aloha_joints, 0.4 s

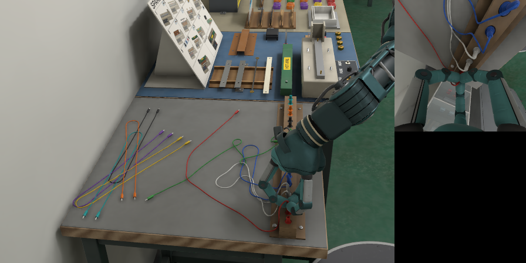R joints -58 -4 86 -44 -57 -97, 323 263 40, 13 19 -97, -99 10 -12, 0, tips 0 -9 136, 5 3 135, -9 5 135. Torso joints 833. Base. Camera 349 978 677, 16 -83 -54, -99 -16 -6
[-1.008, -0.065, 1.506, -0.765, -0.991, -1.688, 0.00, 0.000, -0.009, 0.136, 0.005, 0.003, 0.135, -0.009, 0.005, 0.135, 0.833, 0.000, 0.000, 0.000]

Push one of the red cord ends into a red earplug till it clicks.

[-1.008, -0.058, 1.468, -0.775, -0.974, -1.668, 0.03, 0.000, 0.006, 0.124, -0.011, -0.006, 0.118, 0.011, -0.007, 0.117, 0.833, 0.000, 0.000, 0.000]
